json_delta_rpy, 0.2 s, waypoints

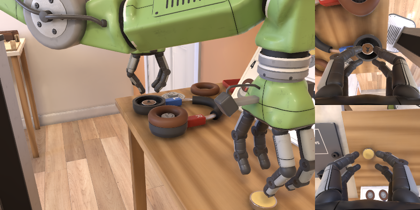R 567 -345 61, 0 0 -100, -37 93 0, 38, tips 18 -27 147, 18 27 147, -18 27 147, -18 -26 147. L 366 36 72, 0 1 -100, -97 -25 0, 24, tips 18 20 146, 18 -20 146, -18 -19 147, -18 20 147. Base. Camera 426 -704 317, -5 93 -38, 100 4 -3

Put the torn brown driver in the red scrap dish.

{"right": {"position": {"x": -0.2, "y": 2.3, "z": -10.1}, "thumb": {"thumb_x": 0.0, "thumb_y": -0.1, "thumb_z": 0.0}, "index": {"index_x": 0.0, "index_y": 0.1, "index_z": -0.1}, "middle": {"middle_x": 0.0, "middle_y": 0.1, "middle_z": -0.1}, "ring": {"ring_x": 0.0, "ring_y": -0.1, "ring_z": 0.0}}, "left": {"position": {"x": -0.2, "y": 0.3, "z": -10.5}, "rotation": {"roll": -0.1, "pitch": 0.0, "yaw": 0.0}, "grip": 0.18, "thumb": {"thumb_x": 0.0, "thumb_y": -0.4, "thumb_z": 0.1}, "index": {"index_x": 0.0, "index_y": 0.1, "index_z": 0.1}, "middle": {"middle_x": 0.0, "middle_y": -0.3, "middle_z": 0.1}, "ring": {"ring_x": 0.0, "ring_y": -0.3, "ring_z": 0.1}}, "base": {"forward": 0.0, "left": -0.2, "turn_left": 0.0}}
